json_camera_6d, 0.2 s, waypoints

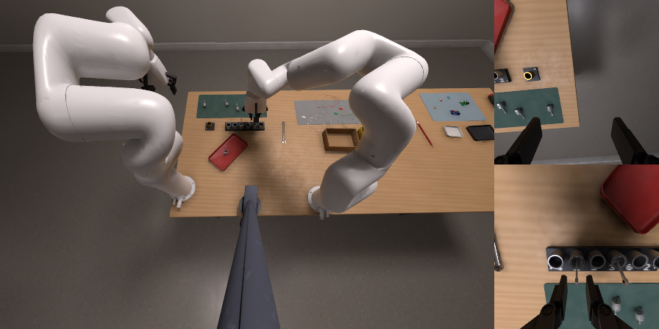R 39 -255 852, 0 38 93, -100 1 0, 26. L -370 -330 728, 0 37 93, -100 -7 3, 89. Camera 783, 0 -37 -93
{"right": {"position": [0.039, -0.255, 0.852], "rotation": [0.014, 0.927, -0.375, -1.000, 0.014, -0.004], "gripper": 0.026}, "left": {"position": [-0.370, -0.330, 0.728], "rotation": [-0.079, 0.925, -0.372, -0.997, -0.073, 0.029], "gripper": 0.089}}

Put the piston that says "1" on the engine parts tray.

{"right": {"position": [0.039, -0.251, 0.863], "rotation": [0.015, 0.927, -0.374, -1.000, 0.014, -0.004], "gripper": 0.026}, "left": {"position": [-0.370, -0.330, 0.728], "rotation": [-0.079, 0.925, -0.372, -0.997, -0.073, 0.029], "gripper": 0.089}}
